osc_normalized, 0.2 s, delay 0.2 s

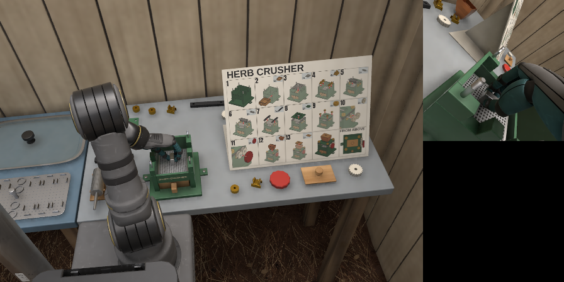R 357 -51 83, 2 -17 -99, 5 -98 17, 6, tips 11 32 103, 18 51 107, 2 51 108. Base. Camera -371 -164 956, 66 0 -75, -6 -100 -5

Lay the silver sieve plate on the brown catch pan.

[-0.002, 0.002, -0.008, 0.000, 0.000, 0.000, 1.00, 0.000, 0.000, 0.000, 0.000, 0.000, 0.000, 0.000, 0.000, 0.000, 0.000, 0.000, 0.000]
